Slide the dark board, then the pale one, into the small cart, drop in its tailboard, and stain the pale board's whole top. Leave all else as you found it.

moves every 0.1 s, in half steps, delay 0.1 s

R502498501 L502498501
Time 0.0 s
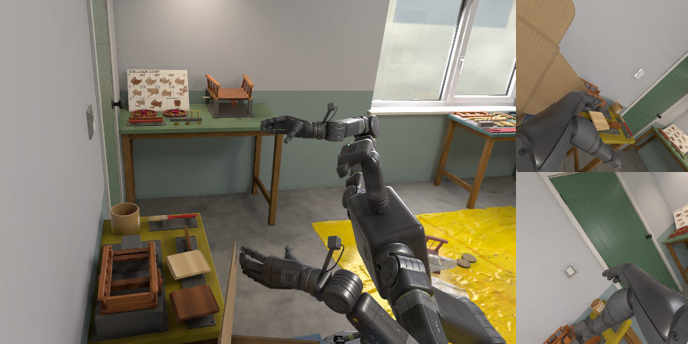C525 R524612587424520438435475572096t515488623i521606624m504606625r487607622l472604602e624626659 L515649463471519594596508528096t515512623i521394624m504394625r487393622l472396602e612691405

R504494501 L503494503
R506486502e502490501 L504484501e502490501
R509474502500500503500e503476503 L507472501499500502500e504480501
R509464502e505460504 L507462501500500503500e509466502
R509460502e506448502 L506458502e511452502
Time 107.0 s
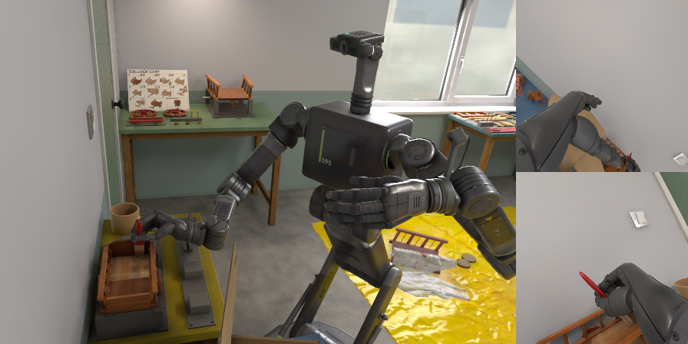C525 R430657483426520436438443553000t515542623i521552625m504549623r488548622l472549609e491664579 L544580414416519551553508584096t515512623i521394624m504394625r487393622l472396602e648626441

R515500444
R517498435
R517498435
R517498435e514478432
R514498441
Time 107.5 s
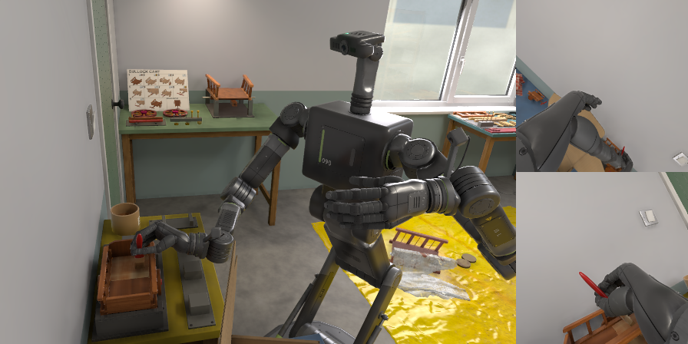C525 R434657468426520436438442553000t515542623i521552625m504549623r488548622l472549609e495663564 L544581414416519551553508584096t515512623i521394624m504394625r487393622l472396602e648626441

R509498463
hold
R500498503
hold
hold
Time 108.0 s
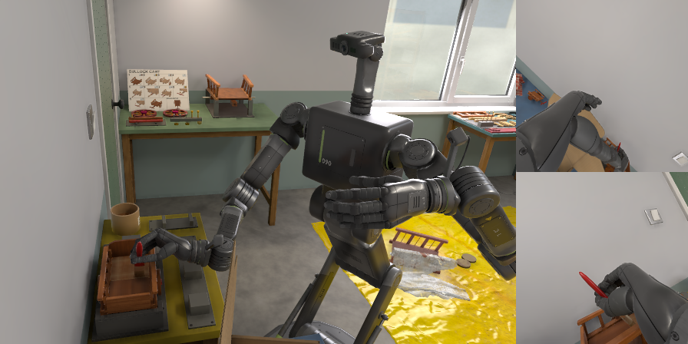C525 R435657461426520436438442553000t515542623i521552625m504549623r488548622l472549609e497659556 L544580415416519551553508584096t515512623i521394624m504394625r487393622l472396602e648626441

hold
R498480506
R495458512498500499500
R492432525497496495500
R490416539496494489500
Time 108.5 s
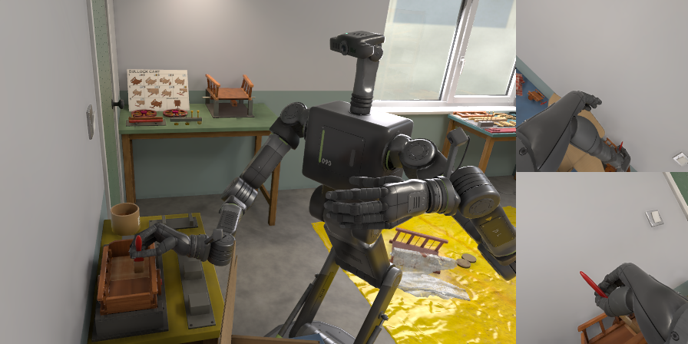C525 R435652462426520435437443553000t515542623i521552625m504549623r488548622l472549609e496659557 L544581414416519551553508584096t515512623i521394624m504394625r487393622l472396602e648626441

R487406558493492483500e462496552
R485412572493490481500
R481438592493490481500
R479464609495490482500
R479480615495492482500
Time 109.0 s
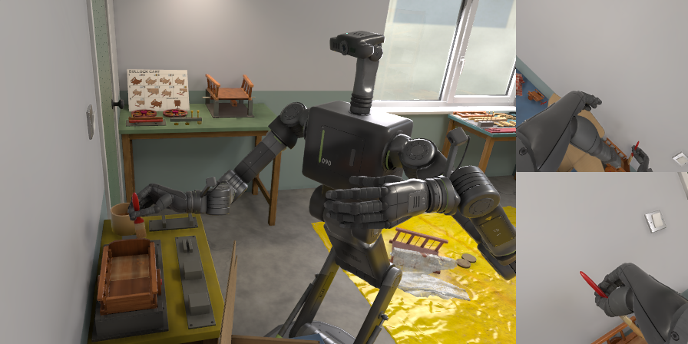C525 R431633479436528429425457550000t515542623i521552625m504549623r488548622l472549609e488659571 L544580414416519551553508584096t515512623i521394624m504394625r487393622l472396602e648626441

R483486607495492485500e480498602
R487490582496494489500e484492582
R491492556497496492500
R496496529
hold
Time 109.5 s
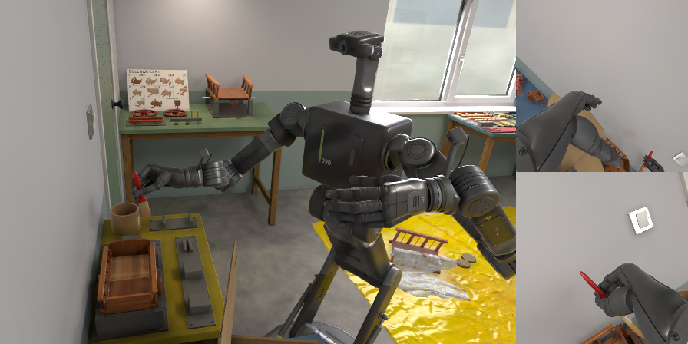C525 R427631500443532424418467547000t515542623i521552625m504549623r488548622l472549609e483659593 L544580415416519551553508584096t515512623i521394624m504394625r487393622l472396602e648626441

hold
hold
hold
R499500513502496504500
R500500524503490508500t500513495l503498499
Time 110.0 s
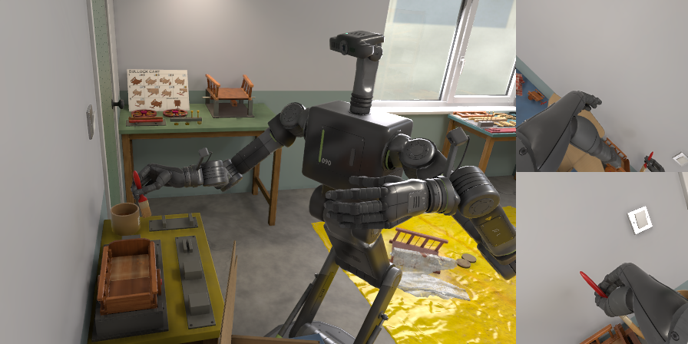C525 R427631500443532424418467547000t515542623i521552625m504549623r488548622l472549609e483659595 L544580414416519551553508584096t515512623i521394624m504394625r487393622l472396602e648626441

R501504538504482514500
R503506548504476520500
R504508559506474524500
R506508563507472525500
R506512563507470525500
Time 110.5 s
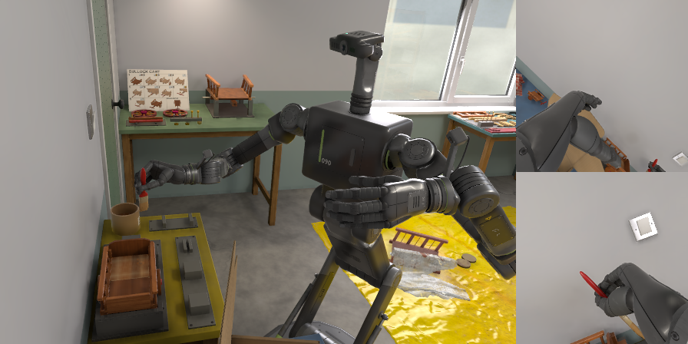C525 R428632511453528416418452531000t515542623i521552625m504549623r488548622l473549609e483655614 L544580415416519551553508584096t515512623i521394624m504394625r487393622l472396602e648626441

R507514562507470525500
R510518559507470525500
R512520553509470526500
R517524544510472525500
R521526540511474523500
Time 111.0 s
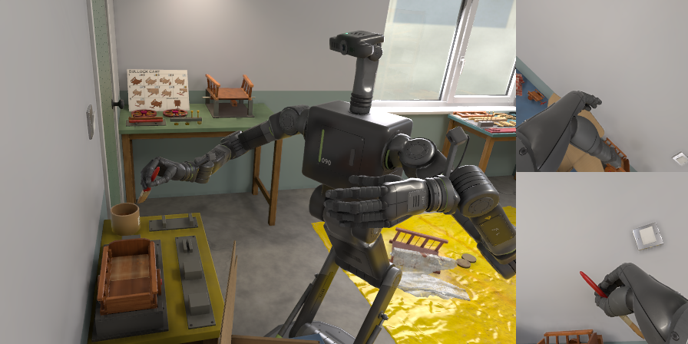C525 R431637525470525408426433505000t515542623i521552625m504549623r488548622l473549609e489646639 L544580415416519551553508584096t515512623i521394624m504394625r487393622l472396602e648626441

R518522531510480519500e558546513
R511520523509486514500t501512495l501498499e536526507
R508518515509490511500e504486517
R508518512508490509500e477444530
R510516516508486512500
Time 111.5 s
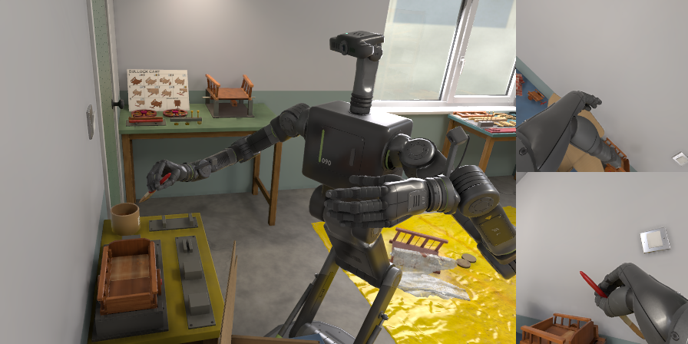C525 R435643532480530407436424489000t516542623i521552625m504549623r488548622l473549608e500651644 L544580415416519551553508584096t515512623i521394624m504394625r487393622l472396602e648626441

R515524526510480516500
R521532534513476522500
R521536540516474524500
R520536541516472524500
R518538543516472524500
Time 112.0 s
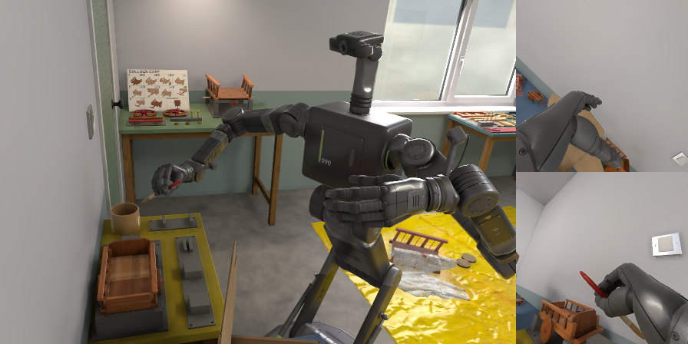C525 R439651540491537408454416470000t516542623i521552625m504549623r488548622l473549608e489626652 L544580415416519551553508584096t515512623i521394624m504394625r487393622l472396602e648626440

R517540544516472524500
R515540547516474524500
R512538547514474523500
R509538548514474523500
R508540549516474524500
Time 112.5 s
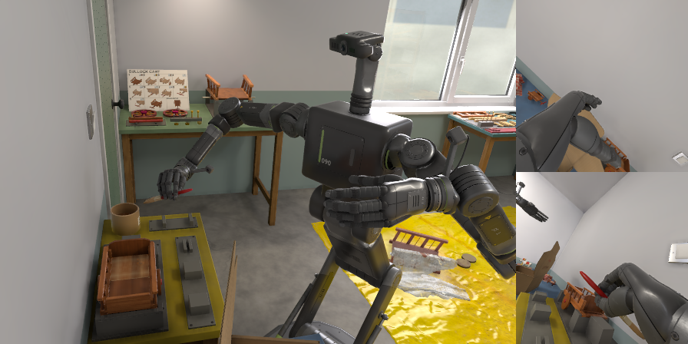C525 R444661552503549413482414452000t516542623i521552625m504549623r488548622l473549608e485616651 L544580415416519551553508584096t515512623i521394624m504394625r487393622l472396602e648626441

R506540551516474524500
R506540551516474524500
R505548549516472524500
R502558544516472524500
R498574536514474523500
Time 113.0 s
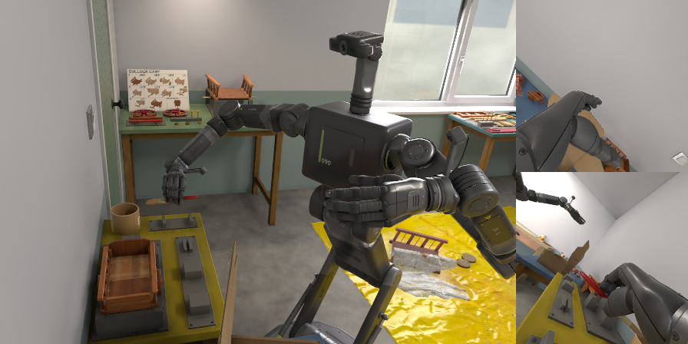C525 R445673565511561422513421440000t516542623i521552625m504549623r488548622l473549608e485619651 L544580415416519551553508584096t515512623i521394624m504394625r487393622l472396602e648626441

R498580527511476520500
R500570518510482516500
R499552510506488511500
R502536504
R500522500502498501500
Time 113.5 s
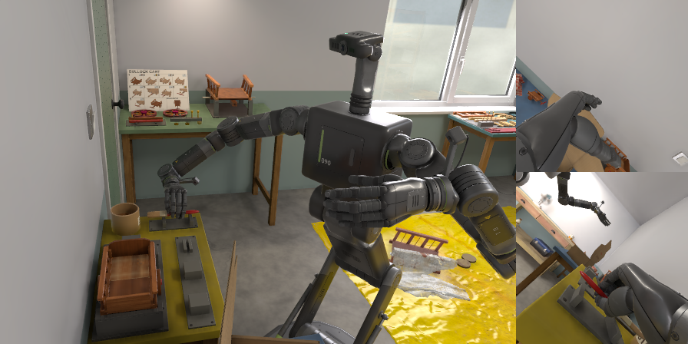C525 R444691571513569429534429438000t516542623i521552625m504549623r488548622l473549608e485633644 L544580415416519551553508584096t515512623i521394624m504394625r487393622l472396602e648626440

R500510500
hold
hold
R500502500
R500504500
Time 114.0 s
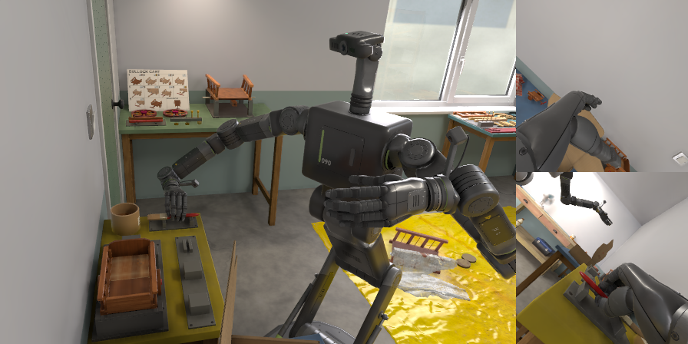C525 R445693571513569429534430438000t516542623i522552625m504549623r488548622l473549608e485636643 L544580415416519551553508584096t515512623i521394624m504394625r487393622l472396602e648626441

hold
hold
Rt500509497i499491496l501498499
Rt500503499i500497499l500499500
Rt500499500i500501500m500501500r500501500l500501500
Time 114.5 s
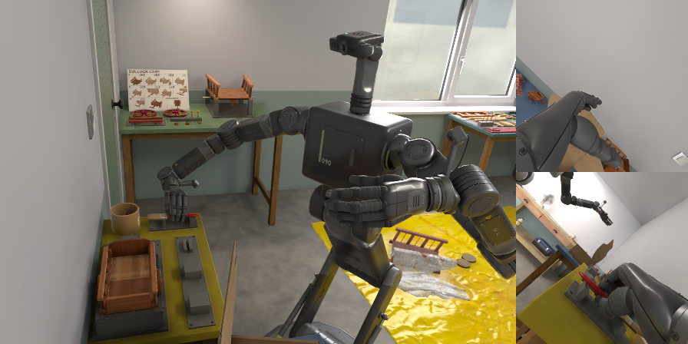C525 R444693571513569429535430438000t516542623i522552625m504549623r488548622l473549609e485636642 L544580415416519551553508584096t515512623i521394624m504394625r487393622l472396602e648626441

Rt500499500i500501500m500502500r500502500
R501502498t500498500i500502500m500503500r500503500l500502500
R501502498t500498500i500502500m500503500r500503500l500502500
Rt500494500i500506500m500508501r500507500l500506500
Rt500487501i500512500m500513501r500513500l500520500
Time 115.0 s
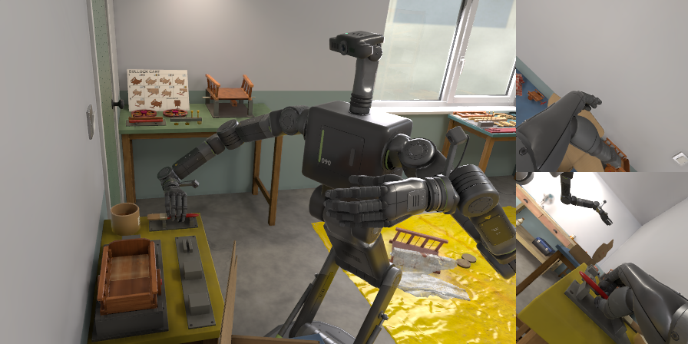C525 R444693571513569429535430438000t516539623i522556625m504552623r488551622l472552609e485636642 L544580415416519551553508584096t515512623i521394624m504394625r487393622l472396602e648626440

Rt499489501m500513502r500517501l501521500
Rt499489501i499507500m500509501r500512500l501512500
Rt499488502l500503500
Rt499487502
R497500503t499485503i500501501m500502501r500501500
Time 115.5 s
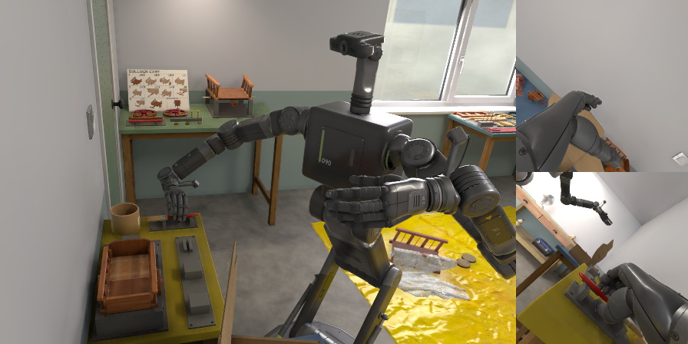C525 R445693571514569429534429438018t515534622i521567625m504567625r488568622l473571609e485636642 L544580415416519551553508584096t515512623i521394624m504394625r487393622l472396602e648626441

R496492510t499483503
R496482520502500501500t500483502i500501500m500501500
R495474530t500484502
R495466530t501486501i500502500m500502500r500502500l500502500
R499452526506500500500t500488500i500508500m500508500r500508500l500508500
